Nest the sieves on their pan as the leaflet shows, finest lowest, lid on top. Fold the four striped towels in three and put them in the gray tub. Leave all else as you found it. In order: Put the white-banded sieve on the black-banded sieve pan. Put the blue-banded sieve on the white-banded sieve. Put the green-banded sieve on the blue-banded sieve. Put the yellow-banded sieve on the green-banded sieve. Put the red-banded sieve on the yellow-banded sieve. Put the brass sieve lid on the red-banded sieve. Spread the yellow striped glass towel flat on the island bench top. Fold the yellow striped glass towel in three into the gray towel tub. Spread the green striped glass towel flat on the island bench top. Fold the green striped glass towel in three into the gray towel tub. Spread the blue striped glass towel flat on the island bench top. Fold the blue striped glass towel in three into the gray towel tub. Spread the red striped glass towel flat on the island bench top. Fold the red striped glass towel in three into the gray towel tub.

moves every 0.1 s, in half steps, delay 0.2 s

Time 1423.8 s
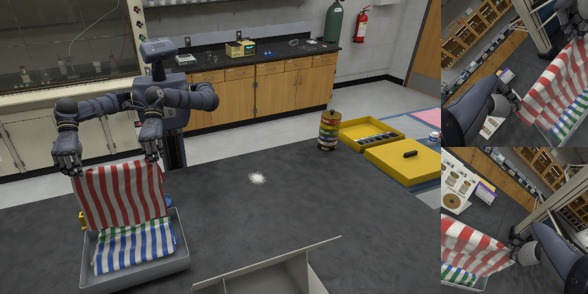C532 R378631437504598480521480404000t514536625i522551626m504551626r487548622l472549609e329622530 L433632454499598480503520598000t513462625i517449626m503447626r487453621l472451610e482620546

R498526504 L497522508
R498536504 L497532508500500498500
R500544500 L500540502498500498500
R502544494496500498500 L500540494496500500500
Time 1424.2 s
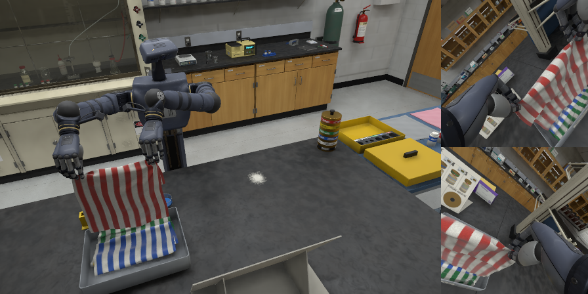C532 R378636438504598480521480404000t514536625i522551626m504551626r487548622l472549609e327623530 L432636455499598480503520598000t513462625i517449626m503447626r487453621l472451610e483621546

R505540484494500498500 L505540484492500501500
R508536475490500497500 L510536477490500501500
R512532469488500497500 L512532471490500501500
R512528467488500497500 L514528467488500501500
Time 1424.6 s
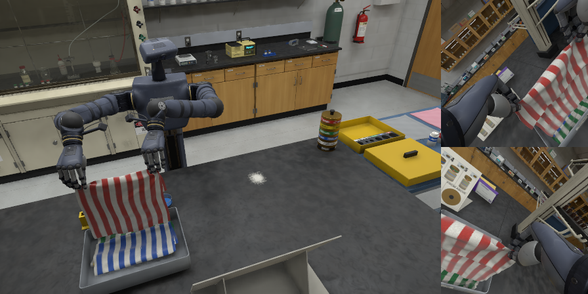C532 R378645435505597477521476405000t514536625i522551626m504551626r487548622l472549609e325629531 L433644453500597476503524597000t513462625i517449626m503447625r487453621l472451610e486627545

R512526467488500497500 L513526465488502499500
R512526467488500497500 L512526467488500499500e498516498
R512530469488500497500 L510528469488500501500e502516500
R510532471488500497500 L510530471488500501500
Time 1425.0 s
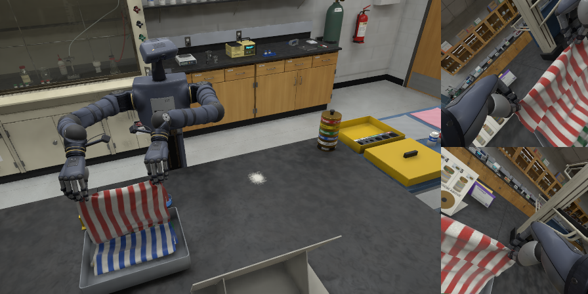C532 R381651427507595468520468408000t514536625i522551626m504551626r487548622l472549609e327633529 L436651445499595468503532595000t513462625i517449626m503447625r487453621l472451610e487633545

R510534475488500497500 L510536473488500501500
R508538477488500497500 L510540477488500499500
R508538477490500497500 L510538477488500499500
R508538477490500497500 L508538477488500501500
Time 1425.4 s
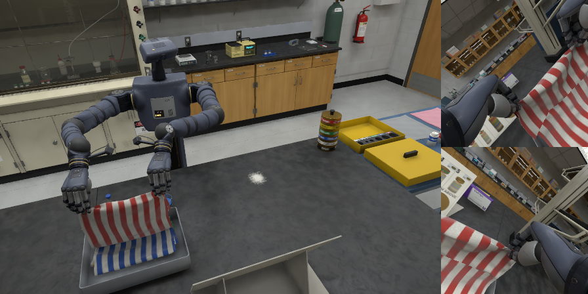C532 R384659421509591461520460411000t514537625i522551626m504551626r487548622l472549609e330638528 L438658438499592460503540591000t513462625i517449626m503447625r487453621l472451610e487637544

R508538479488500499500 L508540479490500501500
R508540479488500497500 L510538479490500501500
R508540477490500497500 L508538479488500501500
R510540477490502497500 L508540477488500499500
